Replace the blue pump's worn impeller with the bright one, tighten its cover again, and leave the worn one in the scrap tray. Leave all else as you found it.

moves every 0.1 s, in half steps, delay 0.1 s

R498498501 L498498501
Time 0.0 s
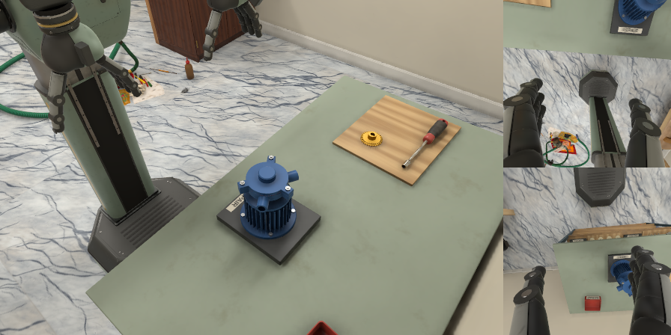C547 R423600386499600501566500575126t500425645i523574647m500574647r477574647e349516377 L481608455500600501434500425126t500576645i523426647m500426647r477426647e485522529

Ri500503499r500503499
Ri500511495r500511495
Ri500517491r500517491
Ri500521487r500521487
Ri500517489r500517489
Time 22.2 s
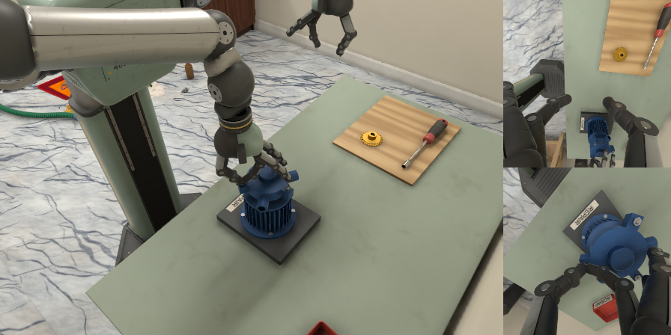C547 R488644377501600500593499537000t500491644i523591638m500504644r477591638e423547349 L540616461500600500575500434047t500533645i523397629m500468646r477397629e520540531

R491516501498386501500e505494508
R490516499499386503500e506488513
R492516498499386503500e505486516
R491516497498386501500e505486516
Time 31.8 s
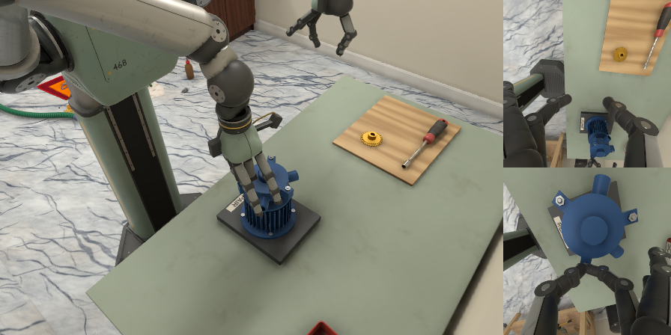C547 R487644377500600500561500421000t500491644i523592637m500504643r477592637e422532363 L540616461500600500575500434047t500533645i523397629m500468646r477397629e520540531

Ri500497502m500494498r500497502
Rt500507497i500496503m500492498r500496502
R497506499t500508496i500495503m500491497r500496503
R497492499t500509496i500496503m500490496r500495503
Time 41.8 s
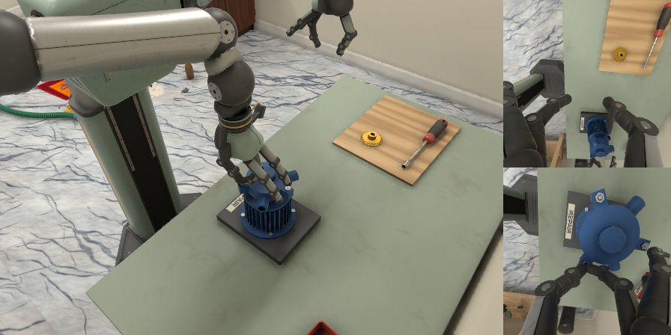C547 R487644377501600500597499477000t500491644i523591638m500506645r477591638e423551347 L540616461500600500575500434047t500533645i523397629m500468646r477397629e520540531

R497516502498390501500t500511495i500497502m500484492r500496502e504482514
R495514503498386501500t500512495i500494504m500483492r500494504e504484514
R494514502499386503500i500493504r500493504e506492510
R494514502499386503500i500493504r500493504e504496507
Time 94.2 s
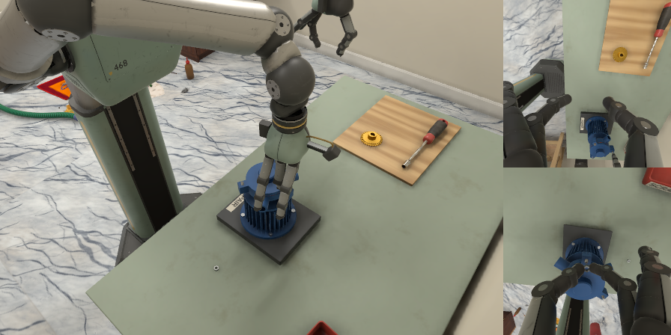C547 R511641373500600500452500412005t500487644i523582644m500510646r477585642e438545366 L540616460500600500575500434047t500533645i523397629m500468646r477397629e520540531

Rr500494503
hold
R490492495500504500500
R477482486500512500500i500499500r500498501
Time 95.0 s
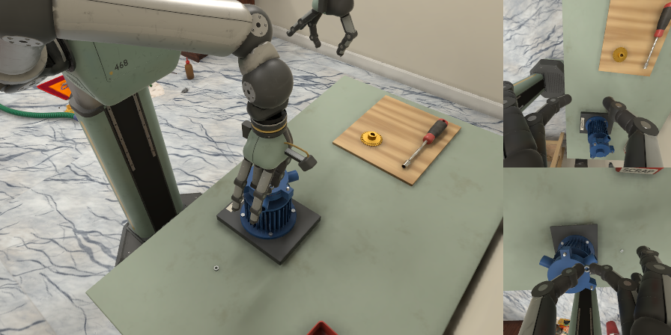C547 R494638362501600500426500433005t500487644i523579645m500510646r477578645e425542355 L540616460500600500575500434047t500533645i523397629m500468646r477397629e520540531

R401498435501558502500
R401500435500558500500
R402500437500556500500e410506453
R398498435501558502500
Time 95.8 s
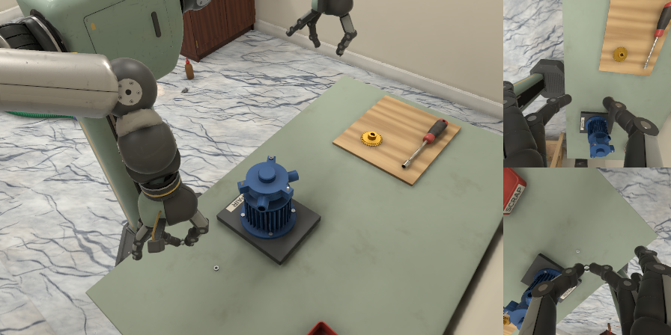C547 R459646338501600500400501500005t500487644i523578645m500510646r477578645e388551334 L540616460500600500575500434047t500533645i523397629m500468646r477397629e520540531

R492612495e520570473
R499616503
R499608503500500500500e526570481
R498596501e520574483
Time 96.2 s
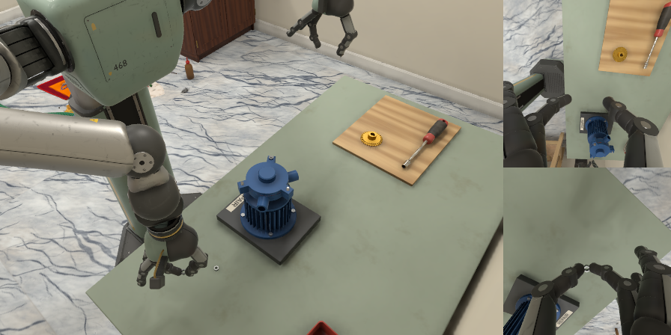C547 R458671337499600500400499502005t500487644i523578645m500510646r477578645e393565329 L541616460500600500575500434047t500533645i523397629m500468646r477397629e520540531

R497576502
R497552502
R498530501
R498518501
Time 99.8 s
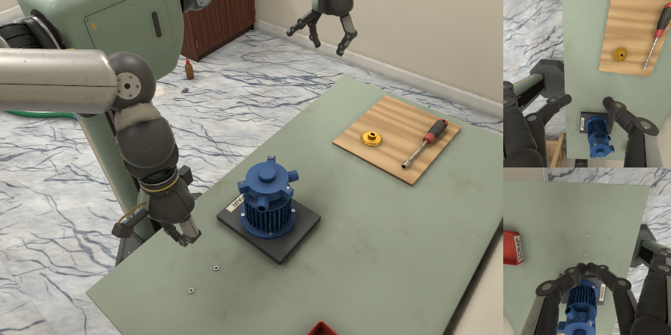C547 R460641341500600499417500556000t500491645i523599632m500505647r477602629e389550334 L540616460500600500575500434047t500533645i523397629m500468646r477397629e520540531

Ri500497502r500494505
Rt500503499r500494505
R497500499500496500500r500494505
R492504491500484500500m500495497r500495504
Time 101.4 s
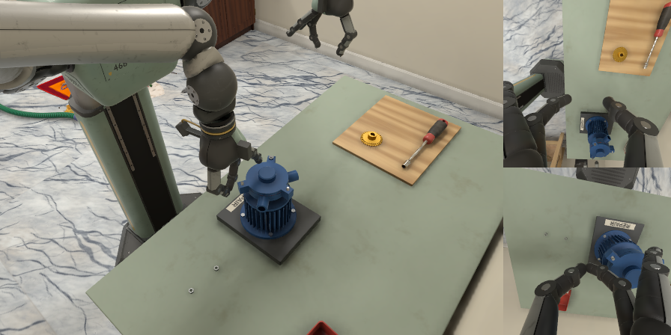C547 R483638371500600500562501579000t500491645i523591638m500505647r477590638e418545348 L540616460500600500575500434047t500533645i523397629m500468646r477397629e520540531

R548500567502602499500t500502499e560502542
R548498567501602497500e557502544
R545498566501602497500e555504545
R541498559502594499500e552514540
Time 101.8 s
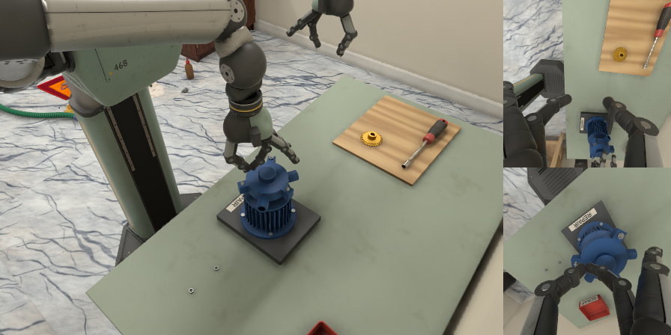C547 R495638385500600499599500514000t500491645i523591638m500505647r477590638e431545358 L540616460500600500575500434047t500533645i523397629m500468646r477397629e520540531

R536500553502582499500e549522535
R525500539502560499500e535518525
R513498525501540497500
R505498511499520498500
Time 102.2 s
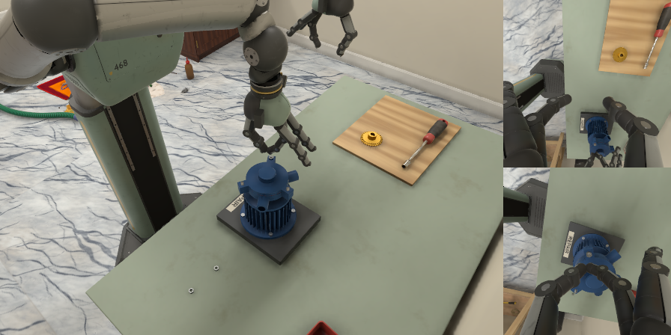C547 R502638395499600500592501461000t500490645i523591638m500505647r477590638e438548363 L541616461500600500575500434047t500533645i523397629m500468646r477397629e520540531

hold
hold
hold
hold
hold
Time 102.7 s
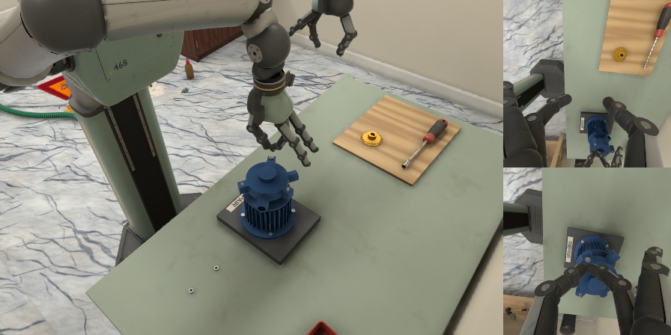C547 R503638396500600499590500456000t500490644i523591638m500505646r477590638e439549364 L540616460500600500575500434047t500533645i523397629m500468646r477397629e520540531

Rt500501499
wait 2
Rt500502499m500497498
R497502499
R497512499
R497522499
R499526498
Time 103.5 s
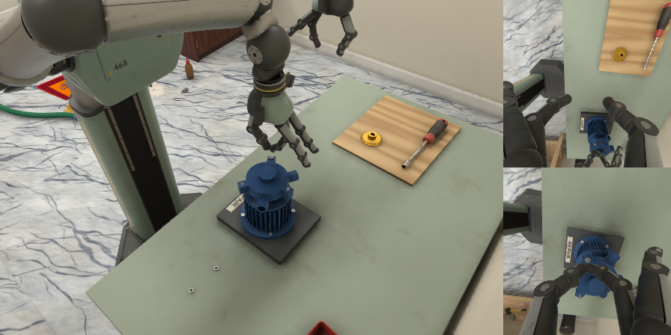C547 R503640396500600499590500456000t500490644i523591638m500505646r477590638e439550363 L540616460500600500575500434047t500533645i523397629m500468646r477397629e520540531

R499528498
R499524498
R497522499500490500500
R496522500501450502500t500505498i500505496m500494499r500501499
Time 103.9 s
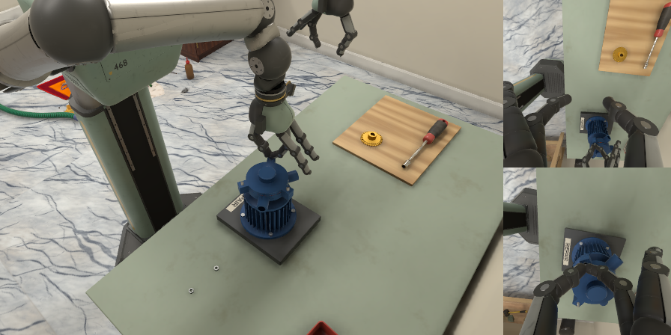C547 R504644395501600499591499458000t500491644i523591638m500502643r477590638e440552363 L540616461500600500575500434047t500533645i523397629m500468646r477397629e520540531

R494520502501408502500e501488513
R494520502498392501500t500505498m500492499r500501500e500480519
R494520502498388501500t500507498i500504497m500491498r500499501e500482519
R493520500499388503500t500508498i500503498m500490498r500497502e502484518
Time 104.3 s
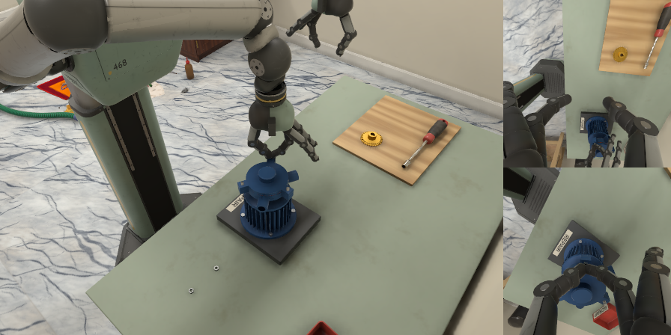C547 R504644396501600500598499519000t500490644i523592638m500502643r477592637e439547366 L540616461500600500575500434047t500533645i523397629m500468646r477397629e520540531

R493520500499386503500t500509497i500502499m500489497r500496502e502484518
R493520500498388501500t500510497m500487496r500496503e502484518
R492520498498398501500t500510496i500499501m500486495r500495503e500486519
R492520495499438503500t500511496i500498501m500485494r500495503
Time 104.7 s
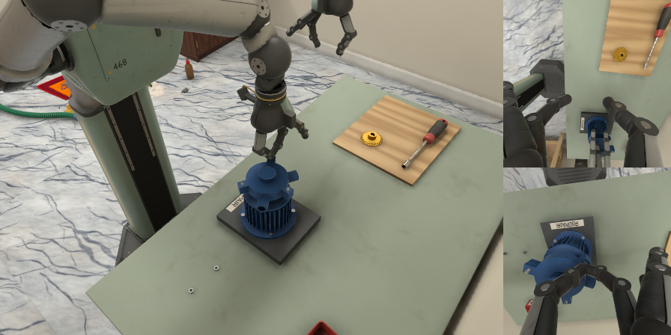C547 R504644397501600500552500585000t500491644i523593637m500501644r477588640e438541371 L540616461500600500575500434047t500533645i523397629m500468646r477397629e520540531

Rt500512495i500497502m500484493r500497502
Rt500513495i500497502m500483493r500496502
R495522496500500500500m500484493
Ri500501499m500483492
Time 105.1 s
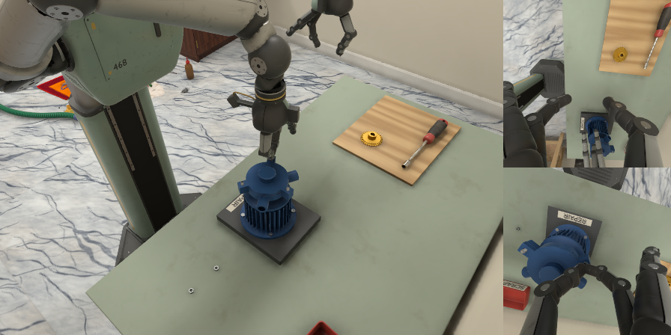C547 R503644396500600500536500593000t500490644i523587641m500502644r477582643e438541371 L540616461500600500575500434047t500533645i523397629m500468646r477397629e520540531

Rr500497501
R495518496r500497501
R495500496i500503498
R495484496501510502500
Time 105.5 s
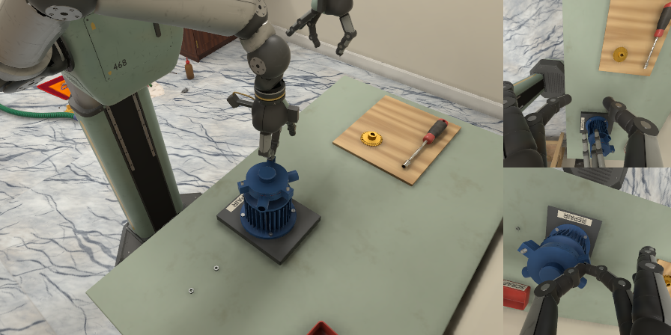C547 R503644396500600500536500593000t500490644i523585643m500502644r477579645e438540371 L540616461500600500575500434047t500533645i523397629m500468646r477397629e520540531

R496478498502550499500m500482491
R496478500501590497500m500483491e500510486
R496484500500606500500e506516487
R497490499500610500500e509524485
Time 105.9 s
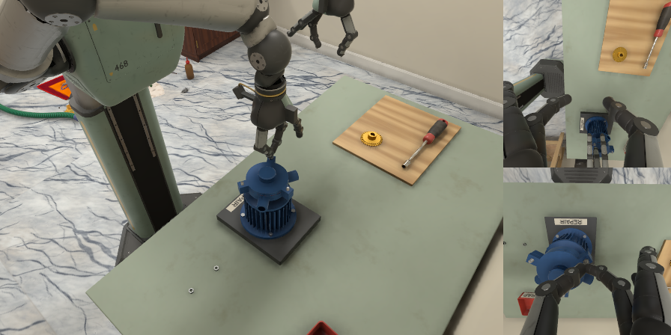C547 R503640396500600500574500568000t500490645i523585642m500503645r477578645e437542368 L540616460500600500575500434047t500533645i523397629m500468646r477397629e520540531

R497494499502610499500e508526483
R496494498502612499500
R498492497500612500500
R497494499500600500500t500507497i500499500m500492497r500493503e509522492
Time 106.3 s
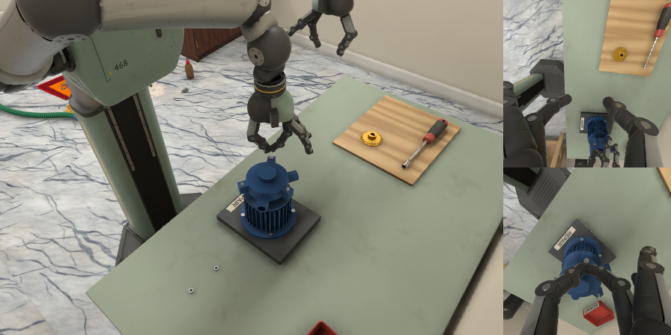C547 R503639395500600500600500491000t500490645i523585642m500503645r477578645e438548364 L540616460500600500575500434047t500533645i523397629m500468646r477397629e520540531

R496496500500558500500t500503498i500503498m500497499r500499500
R496498500500520500500i500507495m500498499r500506497
Rt500503498i500510493r500511495
Ri500510493r500511495
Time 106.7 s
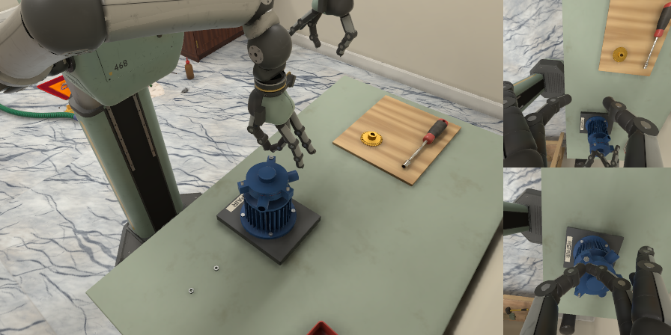C547 R503638395500600500590500455000t500490645i523585642m500504646r477579644e439549364 L540616461500600500575500434047t500533645i523397629m500468646r477397629e520540531

Ri500509494r500508496
Rt500503499r500505497
Ri500506496r500503498
hold
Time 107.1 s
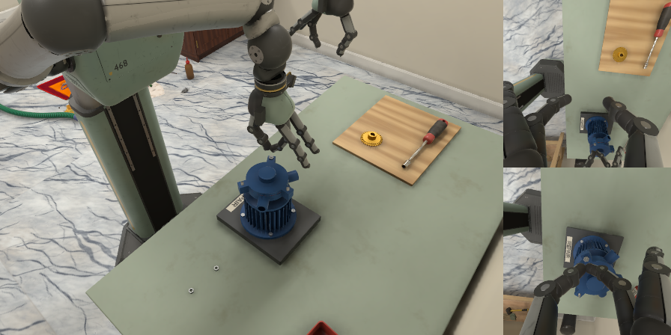C547 R503639395500600500590500456000t500489645i523593637m500504646r477589640e439549364 L540616460500600500575500434047t500533645i523397629m500468646r477397629e520540531

Rr500502499
hold
R497504499
R499520498
R499534498t500503498m500498499
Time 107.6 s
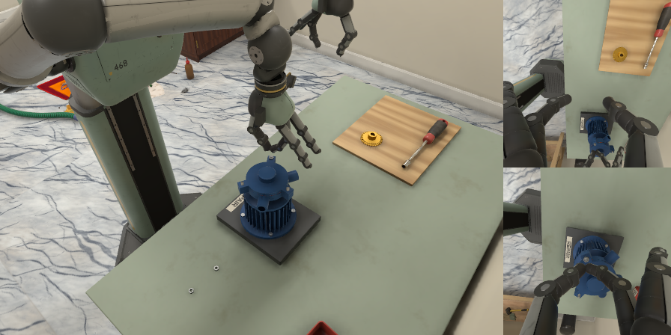C547 R503641395500600500590500456000t500489645i523594636m500504646r477591638e439550363 L540616461500600500575500434047t500533645i523397629m500468646r477397629e520540531

R499536498
R497528499500488500500
R497516502500448500500t500502499m500497499e503496508
R495516503500410500500t500504499i500502498m500492497e501486513
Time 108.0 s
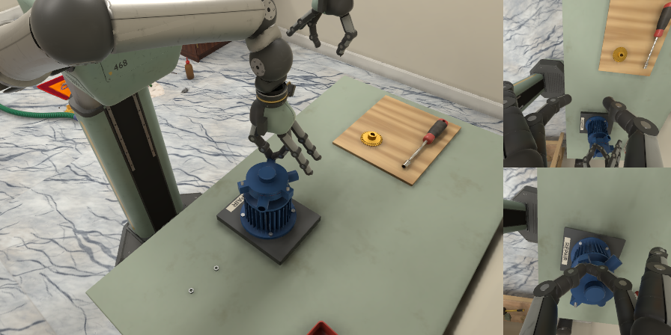C547 R504644395500600500596500471000t500491643i523594636m500504645r477591638e440551364 L540616461500600500575500434047t500533645i523397629m500468646r477397629e520540531

R495516503500392500500t500506498i500501499m500490496r500499500e501482516
R495516503498388501500t500507498m500488496r500498501e500480519
R493516504498386501500t500508498i500501499m500487495r500497502e501482521
R492516503499388503500t500509497i500501499m500485494r500496503e500482519
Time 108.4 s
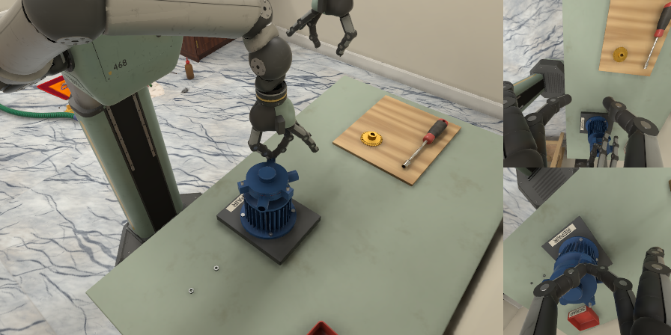C547 R504644396501600499587500550000t500491643i523592638m500503645r477589639e439545368 L540616461500600500575500434047t500533645i523397629m500468646r477397629e520540531

R492516503499388503500t500510496i500501500m500484493r500495503e501482521
R491516501498386501500t500511496i500501499m500483492e500482522
R491516501500386500500t500512495i500500499m500481491e497482521
R492516498499386503500i500497502r500497502e498482523
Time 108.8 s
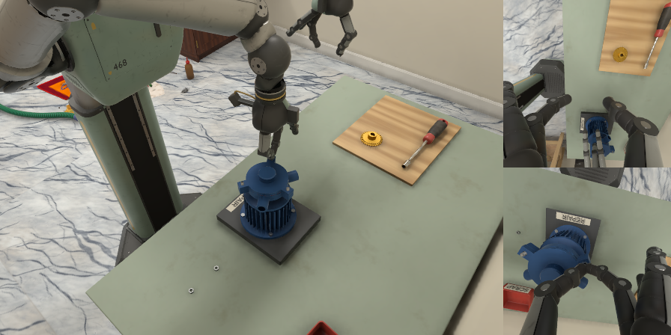C547 R503644397501600500522500598000t500491644i523591639m500504645r477584642e438539372 L540616461500600500575500434047t500533645i523397629m500468646r477397629e520540531

R492516498499388503500i500494504r500496502e502482525
R491516497498390501500i500493504e502482525
R492516495498388501500i500496502e500486526
R492516495499386503500i500498501r500498501e503496512
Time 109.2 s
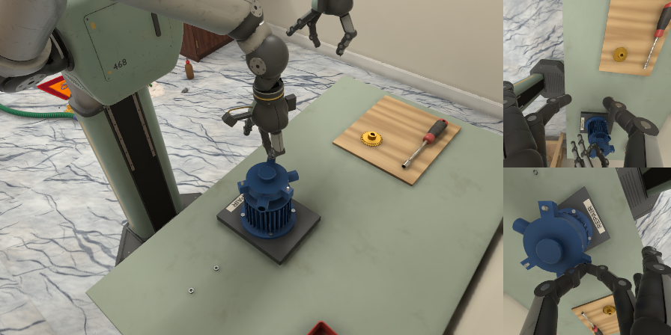C547 R502644397501600499442501582000t500491644i523584643m500504645r477580644e436534378 L540616461500600500575500434047t500533645i523397629m500468646r477397629e520540531

R494516494499388503500i500497501r500498501e506508498
R496516493499388503500e504506500
R496516493498386501500i500497502m500480491e504506500
R496516493498388501500t500512495i500496502r500499500e507508496
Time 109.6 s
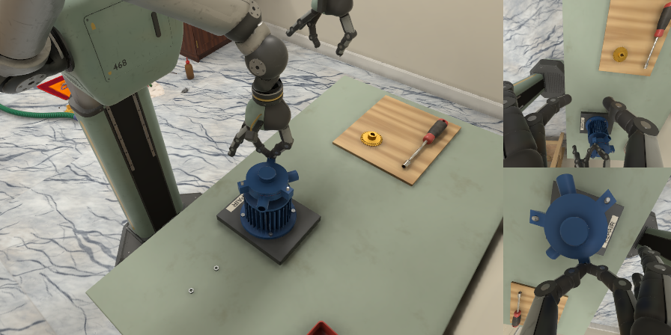C547 R502644396500600500401500512000t500491644i523581644m500504645r477579645e436533379 L540616461500600500575500434047t500533645i523397629m500468646r477397629e520540531

R497516492498388501500e507510496
R498516494498386501500i500499500r500499500e507508500
R498516494498388501500i500499500e509508499
R501516494499388503500e509510499
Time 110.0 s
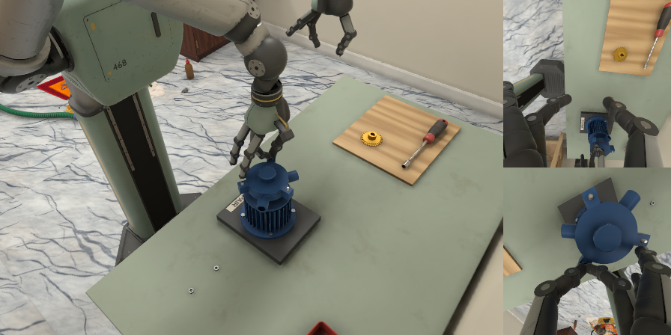C547 R502644395500600500425500434000t500491644i523578645m500503646r477578645e436533378 L540616461500600500575500434047t500533645i523397629m500468646r477397629e520540531

R501516494499390503500e510510501
R501516497498388501500e509512499
R502516499498388501500e509512496
R502516499500388500500e509508503
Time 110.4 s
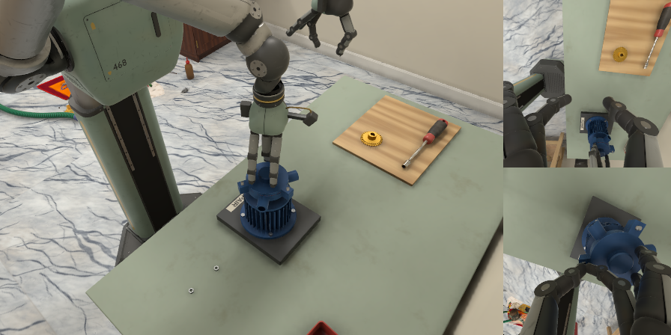C547 R503644395500600500497500400000t500491644i523578645m500503646r477577645e436534378 L540616461500600500575500434047t500533645i523397629m500468646r477397629e520540531

R502516499500388500500e509496521
R501516502498396501500e508494528
R498516501498438501500t500513495e509500518
hold
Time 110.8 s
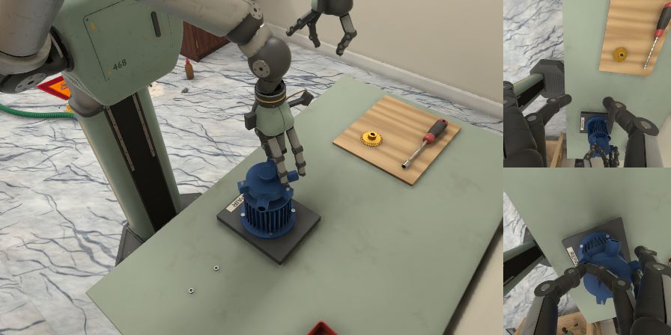C547 R503644395500600500560500420000t500491644i523578645m500503646r477577645e436531382 L540616461500600500575500434047t500533645i523397629m500468646r477397629e520540531

R496516500500496500500
hold
R496514500
R497502502
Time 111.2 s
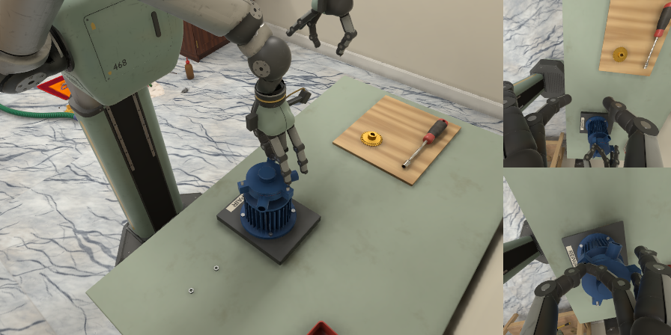C547 R503644395500600500561500421000t500491644i523578645m500503646r477577645e436531383 L540616461500600500575500434047t500533645i523397629m500468646r477397629e520540531

R497490502500510500500
R494488502500550500500
R493492500500590500500m500481489
R493498500502608499500
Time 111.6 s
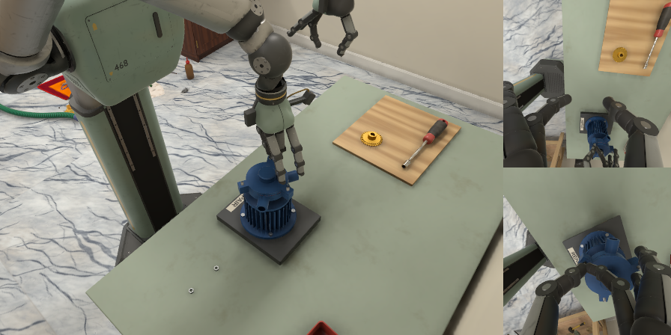C547 R503643395500600500530500405000t500491645i523578645m500503647r477577645e435532380 L541616461500600500575500434047t500533645i523397629m500468646r477397629e520540531

R493498500502610499500
R494500499500612500500
R496500500500610500500
R497500502500612500500e508524478
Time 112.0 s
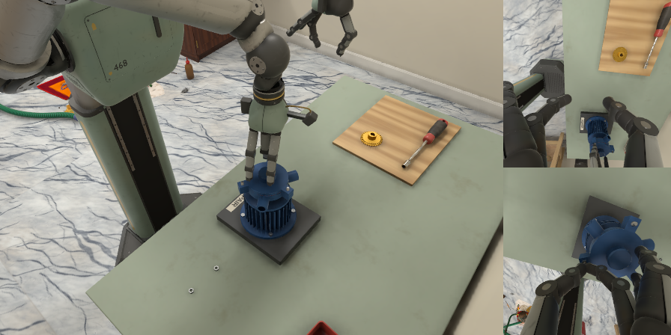C547 R502643395500600500441500419000t500491645i523578645m500503647r477577645e436537372 L540616460500600500575500434047t500533645i523397629m500468646r477397629e520540531

R495500503500612500500t500509496i500496502m500487493r500496502
R495498503500612500500t500502499i500495502m500497498
R495500503502610499500i500503499r500503499
R497500502502610499500t500501499i500509495r500510495
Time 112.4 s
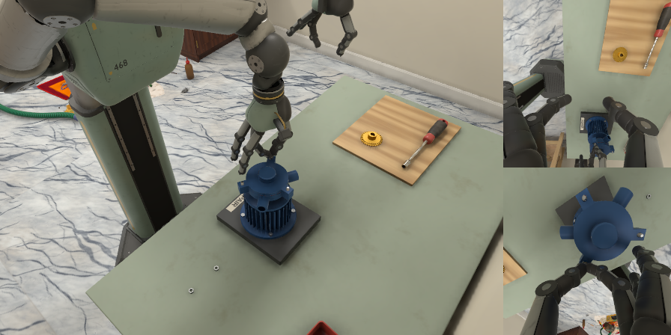C547 R502643395500600500402500479000t500491645i523575646m500505647r477575646e437543367 L540616461500600500575500434047t500533645i523397629m500468646r477397629e520540531

R497500502500610500500i500512494m500496498r500512494e509526487
R497500502500610500500i500510495r500510495
R498500504500610500500i500507496r500507496
R499498503500610500500i500504497e510520494
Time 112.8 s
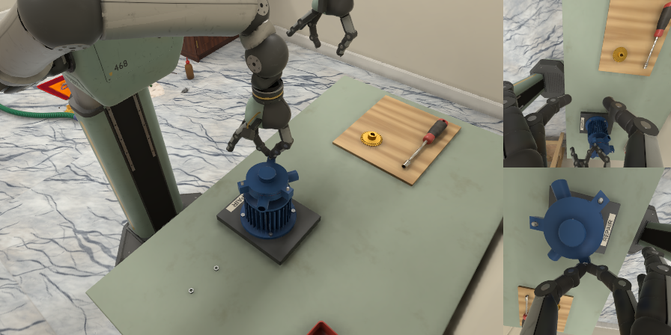C547 R502643396500600500418500558000t500490645i523588640m500505646r477588640e438549363 L540616461500600500575500434047t500533645i523397629m500468646r477397629e520540531

R498500501500612500500i500503498r500502498e507506503
R498500501500610500500e505502504
R498500501502610499500r500501499e505502504
R500498500502610499500e503498505
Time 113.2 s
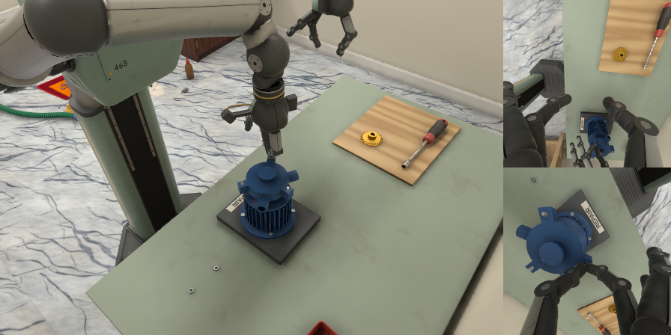C547 R503643396500600500488500599000t500490645i523591638m500505646r477590638e439549364 L540616460500600500575500434047t500533645i523397629m500468646r477397629e520540531

R500498500500610500500r500501500e505502504
R500498500500612500500e505502504
R499500498502612499500m500497498e503504501
R499500498502610499500e501502502
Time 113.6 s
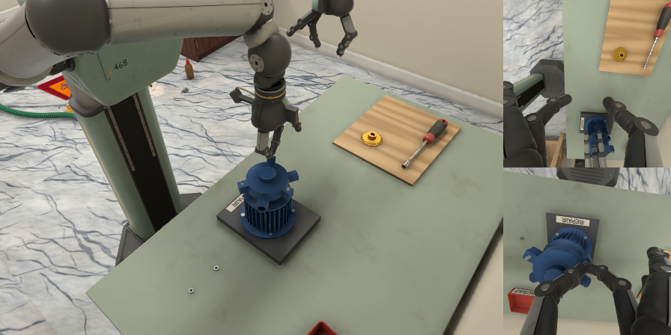C547 R503643396500600500566500575000t500490645i523591638m500505646r477591638e439549364 L540616461500600500575500434047t500533645i523397629m500468646r477397629e520540531

R498500497500610500500e503506501
R498498497500610500500e503502501
R496498498502610499500e502504499
R496498498502610499500
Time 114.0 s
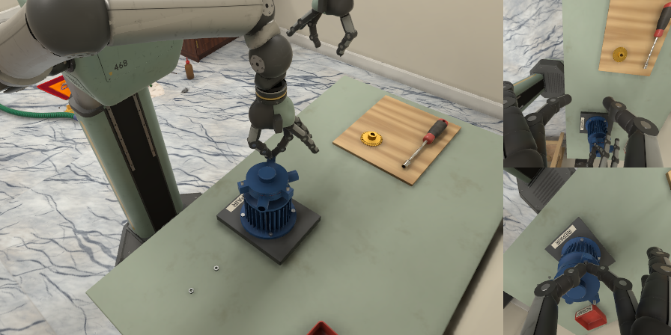C547 R504643395500600500600500502000t500490644i523591638m500505646r477591638e439550364 L540616460500600500575500434047t500533645i523397629m500468646r477397629e520540531

R496504498500600500500
R496514498500560500500
R496522500500510500500
R496516500500452500500t500504498i500501500m500493498r500501499e504492509
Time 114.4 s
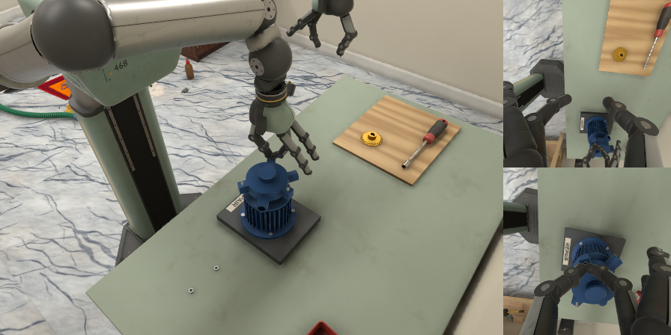C547 R504644395500600500591500458000t500491644i523591638m500505645r477591638e440554361 L540616460500600500575500434047t500533645i523397629m500468646r477397629e520540531

R497516502498408501500t500506498i500499500m500489497r500499500
R497516502498390501500t500507498i500498501m500488496r500498501
R495516503498386501500t500508497m500488495r500497502
R492516503498386501500t500509497i500496502m500487494r500496502
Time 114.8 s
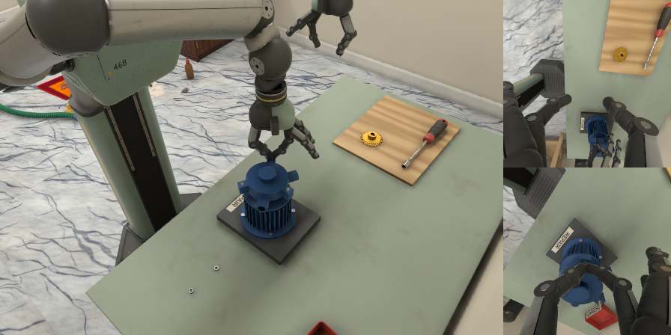C547 R504644396500600500595500530000t500491644i523590639m500504645r477589639e440549365 L540616461500600500575500434047t500533645i523397629m500468646r477397629e520540531

R492516503499386503500t500510496i500495503m500485493r500495503
R491516501499386503500t500510496i500494503m500483493r500495503
R491516501501386502500t500511496i500495503m500481492r500495503
R490516499498386501500t500512495i500495503m500481491r500495502e499478520
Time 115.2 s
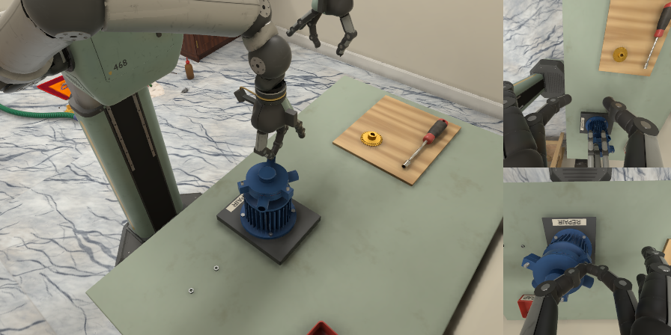C547 R504644396500600500533500595000t500491644i523583642m500504645r477583643e439544368 L540616461500600500575500434047t500533645i523397629m500468646r477397629e520540531

R492516498498386501500i500495503r500496502e500476526
R491516497499386503500r500497502e500480526
R491516497499386503500i500497501r500498501e499482524
R492516495498386501500r500498501e500482526
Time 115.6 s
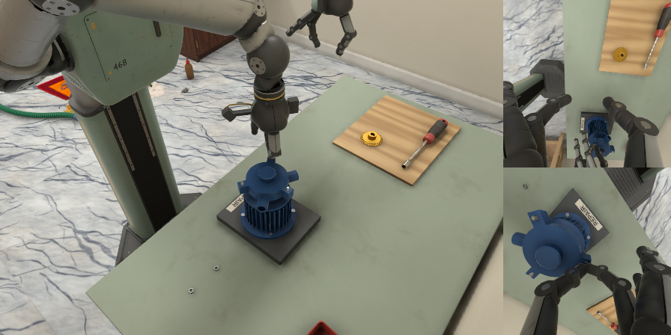C547 R503644397500600500452500588000t500492644i523578645m500504645r477579645e437538373 L540616461500600500575500434047t500533645i523397629m500468646r477397629e520540531

R494516494498388501500e502484525
R493516493498386501500m500480491e502484529
R495516492498386501500r500499500e505494518
R496516493498386501500e506504506
